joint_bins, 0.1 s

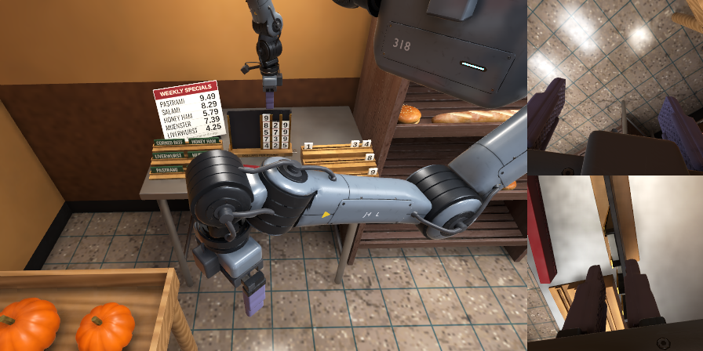R joints -38 111 -76 114 25 -5 -47, -18 -582 238, 0 0 -100, -64 -76 0, 22. L joints 38 -16 -20 75 0 -115 25, 568 -3 392, 0 0 -100, 0 -100 0, 94. Torso joints 669. Base. Camera 696 232 857, -47 -57 -68, -76 65 -2

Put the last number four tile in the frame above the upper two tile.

126 125 122 135 133 123 121 59 128 128 128 128 128 128 128 255 128 128 128 128
